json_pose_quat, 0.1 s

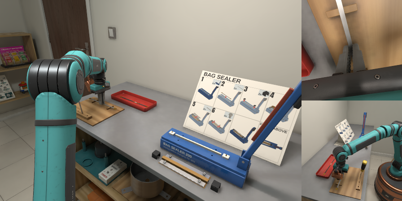R 802 349 28, 0 0 -100, -97 26 0, 7. Base. Camera -42 -281 518, 85 32 -42, 36 -93 2
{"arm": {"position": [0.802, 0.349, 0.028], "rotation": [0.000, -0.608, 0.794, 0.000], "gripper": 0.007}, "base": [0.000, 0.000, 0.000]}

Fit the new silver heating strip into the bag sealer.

{"arm": {"position": [0.802, 0.349, 0.042], "rotation": [0.001, -0.608, 0.794, 0.000], "gripper": 0.000}}
